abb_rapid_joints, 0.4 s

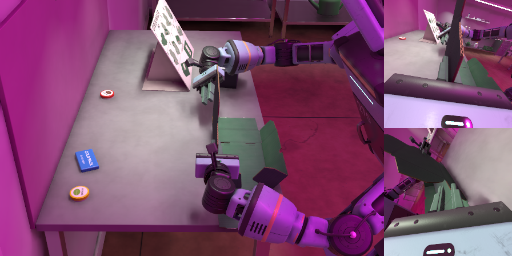R joints 75 55 -45 80 136 -70 -35, 564 -264 110, 13 95 -30, 70 -30 -65, 16. L joints 78 27 -42 73 134 -70 -79, 578 65 150, -9 -100 0, -100 9 -3, 3. Torso joints 402. Base. Camera 742 1122 888, -8 -84 -54, -100 8 2
T_ROB_R: MoveAbsJ [75.2,54.9,-44.6,79.9,135.7,-70.0,-35.3], vmax, fine, tool0;
T_ROB_R: g_MoveTo 15.6;
T_ROB_L: MoveAbsJ [77.8,27.1,-41.8,72.5,134.2,-69.9,-79.4], vmax, fine, tool0;
T_ROB_L: g_MoveTo 2.6;
Set_torso [402.2];
Set_base [0.0,0.0,0.0];

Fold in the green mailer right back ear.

T_ROB_R: MoveAbsJ [83.3,54.7,-56.1,78.4,127.2,-69.6,1.1], vmax, fine, tool0;
T_ROB_R: g_MoveTo 7.6;
T_ROB_L: MoveAbsJ [77.2,26.9,-42.0,71.7,134.0,-70.2,-80.1], vmax, fine, tool0;
T_ROB_L: g_MoveTo 0.0;
